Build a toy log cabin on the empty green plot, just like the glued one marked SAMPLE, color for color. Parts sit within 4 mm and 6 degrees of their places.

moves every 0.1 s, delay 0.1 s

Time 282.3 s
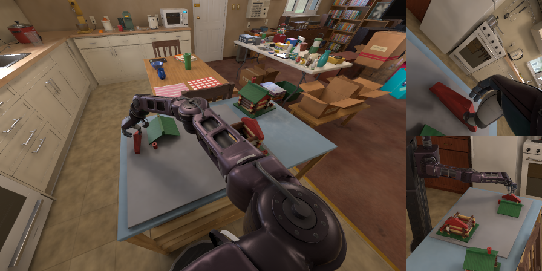C545 R416620367495598520403500475028t512519604i520560605m506560605r492533556l483533550e493564330 E458545

R500508498
R500504498
hold
R500500499
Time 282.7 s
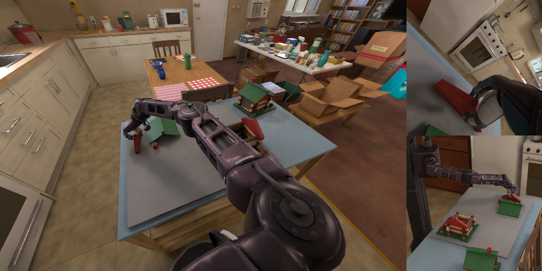C545 R416624367495598520403500475028t512519604i520560605m506560605r492533556l483533550e493567329 E458545

Rt500505501i500494500m500494500
Rm500495500
Rt501506499i500497499m500497499r500500499
Rt500504500i500495500m500495500r500501500
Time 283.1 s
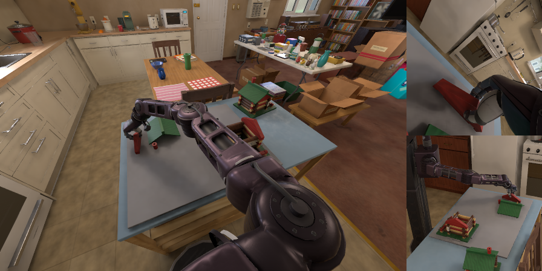C545 R416624367495598520403500475020t512523605i520555605m506555605r492533556l483533550e493567329 E458545

Rt500505500m500495500
Rt500499500m500498500
Rt500504498i499499499
Rt501510497i499498499m499497498r500500498l500500498
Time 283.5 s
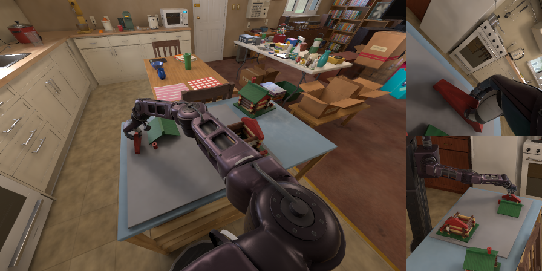C545 R416624367495598520403500475016t513524605i520552606m506552606r492534556l483533550e493567329 E458545

R500498499t501515495i499496498m499495497
R500490498t501513496i499495498r500500497l500500498
R501479498i499493498m500493498l500500498
R504467499501499500500r499500498
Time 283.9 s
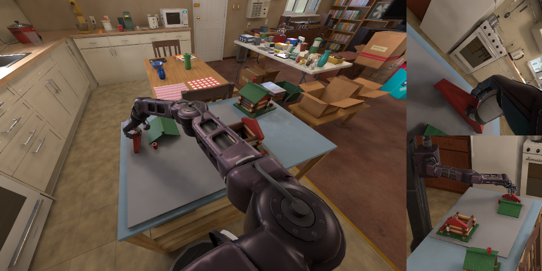C545 R416621367495598520403500475014t513527604i520553605m505553605r492534553l482533548e493566330 E458545

R510458500r499500498l501500498e517473509
R521455501500499500500r500500498
R533457502
R545468504500498500500r500500498l500500498
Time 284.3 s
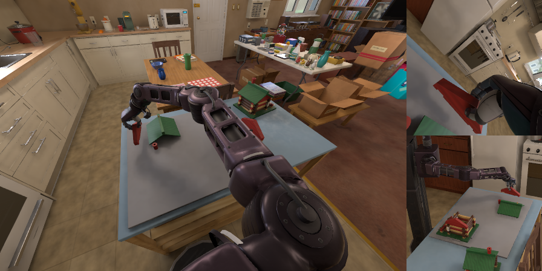C545 R422606368495598521403500474014t513527604i520553605m505552606r492534551l483533546e501557333 E458545

R552478505e552486509
R556489505499498500500e554492505
R557495504499498500500r500501498l500501499
R558498503500498500500
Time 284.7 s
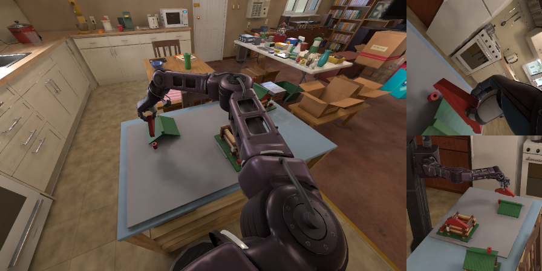C545 R443597370494598520404500472014t513527604i520553605m505552606r492534549l482533544e521550337 E458545

R558499502500498500500
R558499499499497499500
R558500497
R557499495500498499500
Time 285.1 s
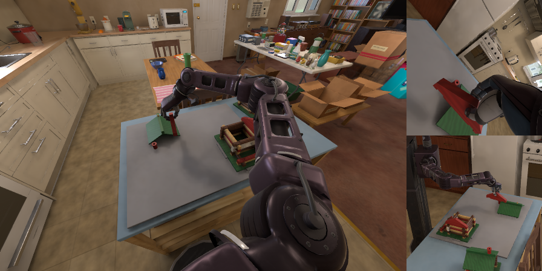C545 R466597371493598520405500469014t513527604i520553605m505552606r492535548l482534543e543551336 E458545

R557500493500498500500
R558499491500498500500
R558500490500498500500
R557500489499498499500
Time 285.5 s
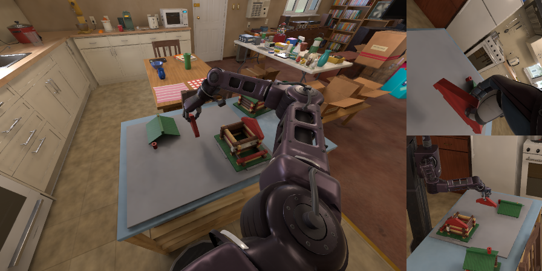C545 R490597369493598520406500467014t513527604i520553605m505552606r492535548l482534543e562554329 E458545

R557500488499498499500
R556500487500498499500
R556500487500498500500
R553500488500498500500
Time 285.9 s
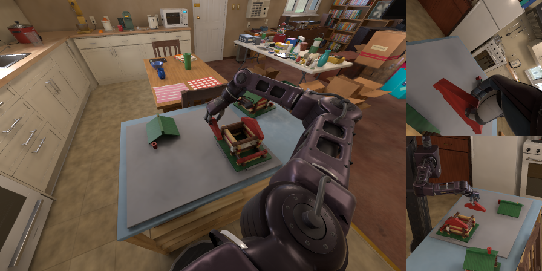C545 R513597364493598520407500464014t513527604i520553605m505552606r492535548l482534543e578556318 E458545

R546500489
R533501492
R522503495
R511502498499500499500t500511497m500493497r500501499l500501500
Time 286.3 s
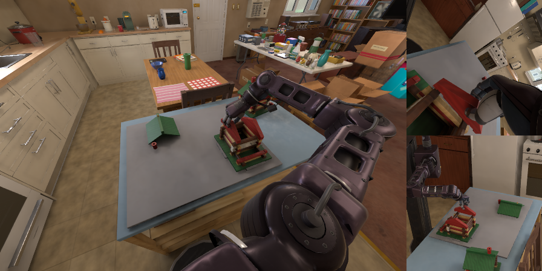C545 R530597360492598520407500463014t513527604i520553605m505552606r492535548l482534543e587558307 E458545

R503501499
hold
hold
hold
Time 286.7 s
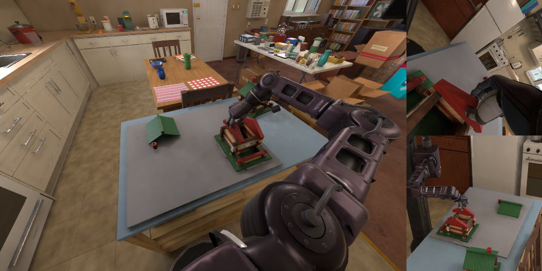C545 R532598360492598519407500463014t512526604i520552605m506552605r492536547l482535543e588558306 E458545

hold
hold
R499500500
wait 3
R496501499503500495500
R493504498505500490500
R490506497505500487500
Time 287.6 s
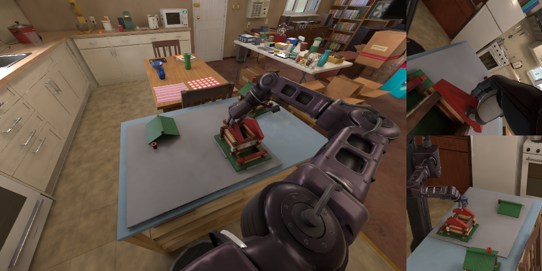C545 R531598360495598521407503463014t512526604i520552605m506552605r492536547l482535543e588558306 E458545

R491505497505501488500
R494505498504501492500
R498505499
R498504498
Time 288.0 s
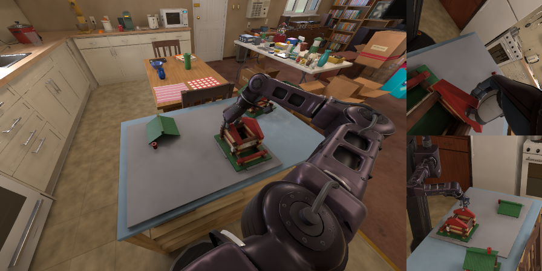C545 R529601360510596527409520465014t512526604i520552605m506552605r492536547l482535543e587557308 E458545

R497501498499499501500
R499500499498500505500
R503500501496500510500
R506501502495500513500
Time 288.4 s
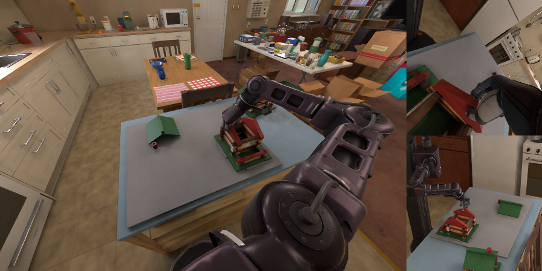C545 R529602359508596526408517464014t512526604i520552605m506552605r492536547l482535543e587557308 E458545

R507501503495500512500
R504500502497500508500
hold
hold
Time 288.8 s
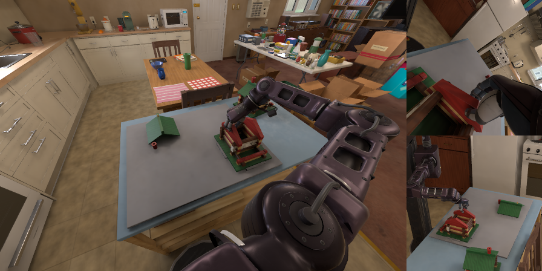C545 R531602360493598520407501463014t512526604i520552605m506552605r492536547l482535543e588557306 E458545

hold
Rt501509498i500496499m499495498
Rt500503500i500499500m500499500
Rt500499500i500501500m500501500
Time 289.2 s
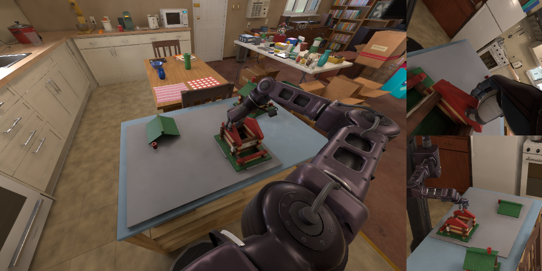C545 R531602360492598520407500463014t512525604i520552605m505552605r492536547l482535543e588557306 E458545

Rt500497500i500503500m500503500
Rt500495500i500506500m500506500
Rt500494500i500506500m500507500r500498502l500500502
Rt500497500m500504500r500498505l500499503
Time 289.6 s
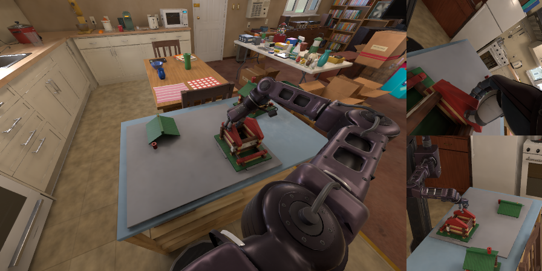C545 R531602360492598520407500463023t512521605i520557605m505557606r492536547l482535543e588557306 E458545

Rr500499504l501497504
Rl500498504
Rr500500502l500500502
R499498499l500500502
R499490499r500500502
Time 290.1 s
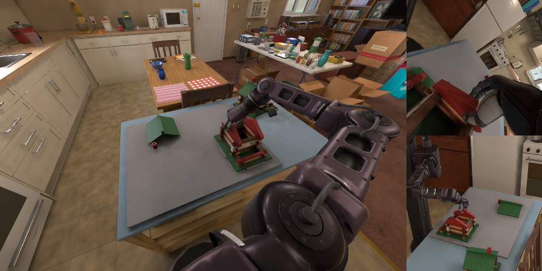C545 R531602360492598520407500463028t512519605i520560605m505560606r492534552l482533548e588557306 E458545

R497481500r500500502
R489472502l500500501
R477469506t501503500i500499500m500498500r500500502
R462474511501500500500t501501500
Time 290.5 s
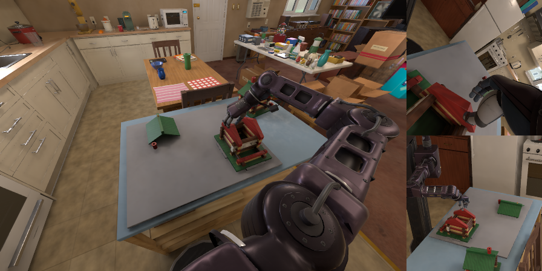C545 R529596361492598520407500463028t512519605i520560605m505560606r492534554l482533549e587557307 E458545

R450484515502500501500i500499500m500499500
R445492517503500501500
R443496517503500501500
R443499516504500501500
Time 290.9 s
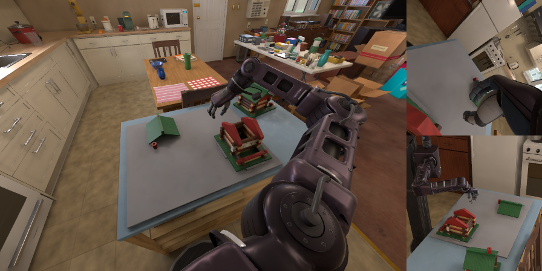C545 R511588366492597522407500463026t513520605i520559605m505558606r492534556l482533550e577555318 E458545

R443500516504500502500e462495525
R444500516504500502500e459493524
R444500516504500501500
R444501516504500501500
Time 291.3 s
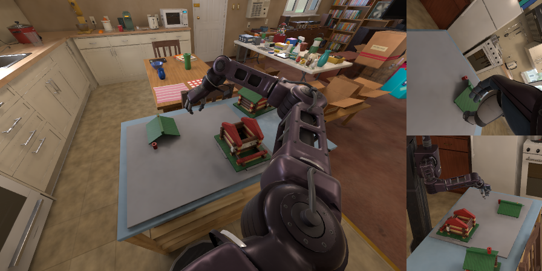C545 R488588373490596526407500463026t513520605i520558605m505558606r492534556l482533550e561553329 E458545

R444502516504500502500
R445506516504500502500
R446510516504500501500
R448517516504500501500
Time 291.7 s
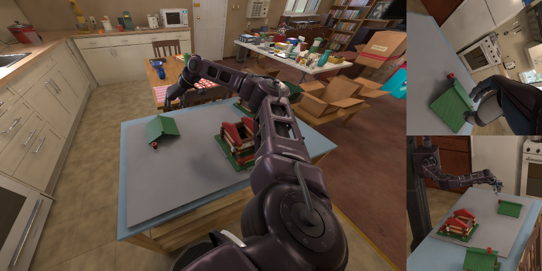C545 R465589380488595530407500463026t513520605i520558605m505558606r492534556l482533550e541553336 E458545

R451524514
R463532511503500501500e459512499
R474535507503500501500e470515497
R488529504
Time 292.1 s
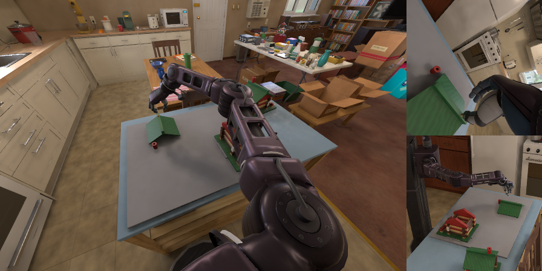C545 R446598386487594533407500462026t513520605i520558605m505558606r492534556l482533550e520557337 E458545

R495521501
R499510500
R500503499
hold
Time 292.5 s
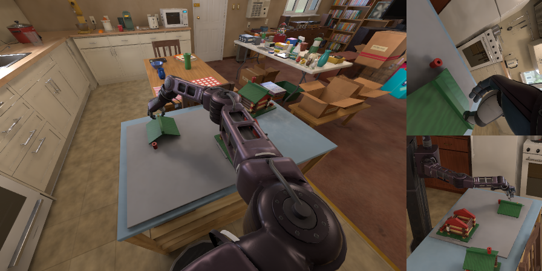C545 R442607388487593534407501462026t513520605i520558605m505558606r492534556l482533550e515561337 E458545

hold
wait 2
R501499498
hold
hold
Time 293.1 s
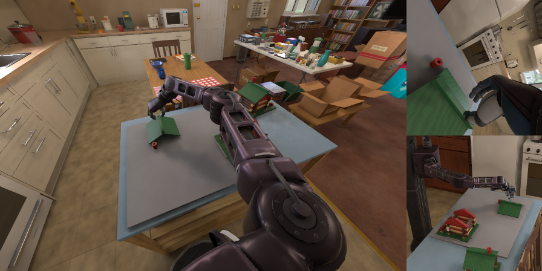C545 R442607388487593535407501462026t513520605i520558605m505558606r492534556l482533550e515561337 E458545

hold
R500502499
R499506499500500501500
R499512498
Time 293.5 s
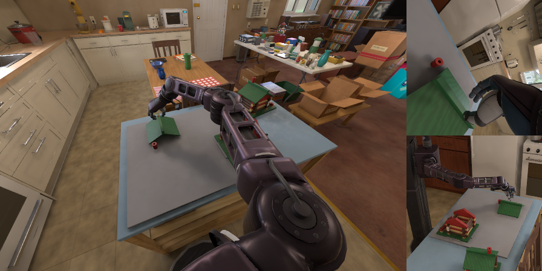C545 R443608388487593535407501463026t513520605i520558605m505558606r492534556l482533550e515562337 E458545

R499516498
R500516499
R500514499
R500511499
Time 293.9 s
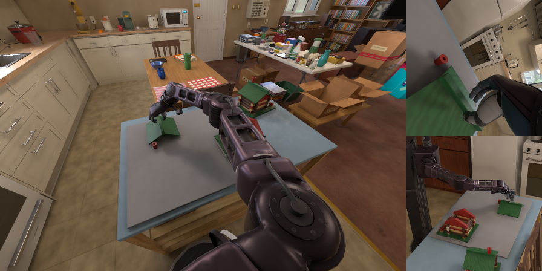C545 R442615388486593534407500462026t513520605i520558605m505558606r492534556l482533550e515565336 E458545

R500509498
hold
hold
hold
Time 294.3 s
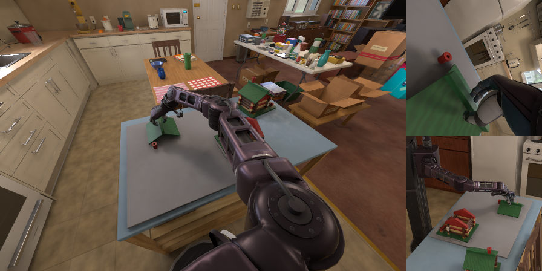C545 R442618388486593535407500463026t513520605i520558605m505558606r492534556l482533550e514567336 E458545

Rt500505500i500495500m500494500
hold
Rt500505500i500495500m500494500
Rt500505500i500495500m500495500
Rt500505500i500495500
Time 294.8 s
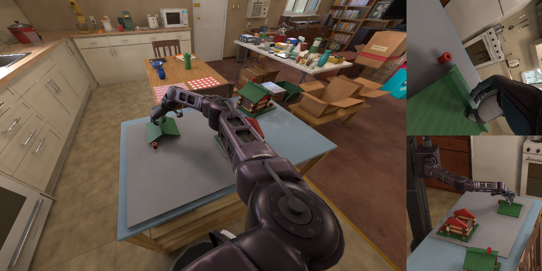C545 R442618388486593535407500463015t513525605i520553605m506552606r492534556l482533550e514567336 E458545

Rt500501500i500499500m500498499
Rt500506498i499498499m499496498r500500499l501500499
Rt501511496i499495498m499494497r500500497l501500498
R500495499t501512496i499494498m500493497
R500486499t501513496i499493498m500491497r500500497l501500498
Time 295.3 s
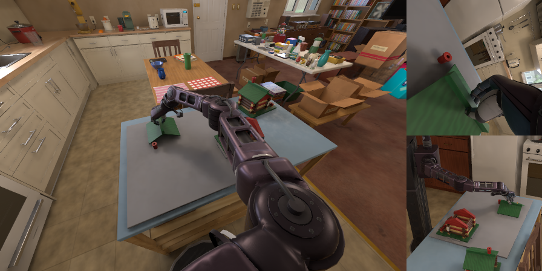C545 R442618388486593534407500462010t513528604i520551605m505551606r492534554l482533549e514567336 E458545

R500473498l501500498
R501462498500503500500m499492497r500500498l500500498
R504453499500507500500r500500498l500500498e514472503
R507448500500512500500
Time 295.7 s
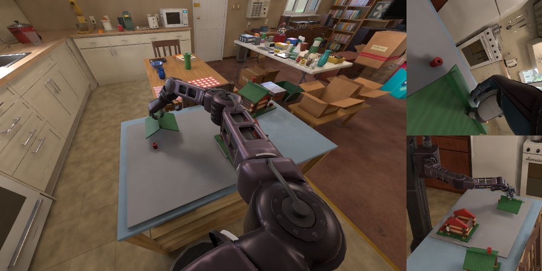C545 R443606388487593535406500465010t513528604i520550605m505550606r492534551l483533546e516563337 E458545

R512447502500516500500r500500498l500500498
R517449504500519500500
R525456506500519500500
R533464508500519500500r499501499l500501499
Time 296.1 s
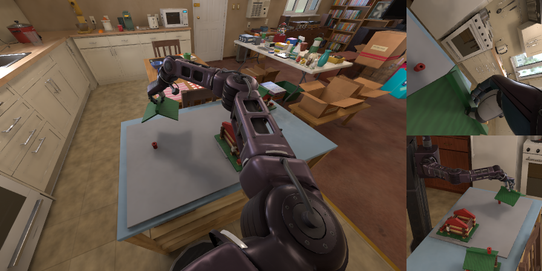C545 R448585390495593537401500488010t513528604i520550605m505550606r492534549l482533544e524550337 E458545

R541474510500519500500e532484496
R545485511500519500500e535489494
R549493509500520500500
R550497505500520500500t500513496r500501499l500501499
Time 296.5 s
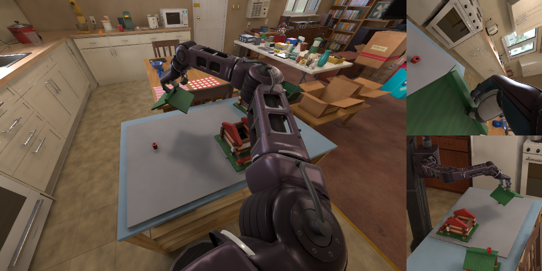C545 R466577394505593537401500515010t513528604i520550605m505550606r491534548l482534543e536544336 E458545

R551498500500519500500
R551499494500519500500
R550499489500519500500
R549499485500519499500
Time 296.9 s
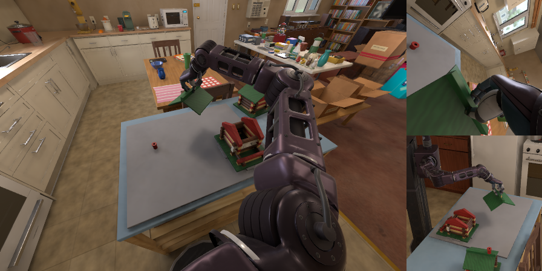C545 R487577394515593534409499542010t513528605i520550605m505550606r492535547l482535543e552545332 E458545

R548499482500519499500
R547498478500520499500
R546499475499520500500
R544499474499520500500
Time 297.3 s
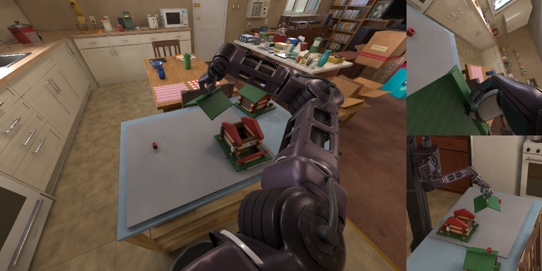C545 R507577387524593529424499565010t513528605i520550605m505550606r492535547l482535543e568549325 E458545

R536499477499516499500
R522499485500510499500t499513496r500501499
R511500491499506499500
R507501493499504500500
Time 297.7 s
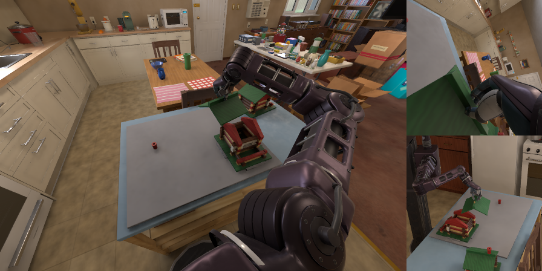C545 R520577379529593524438499579010t513528605i519550605m505550606r492536547l482535542e577554318 E458545

R508500494499504500500
R510500493500504500500e506503495
R510500493500504499500e506502494
R509499493500504499500
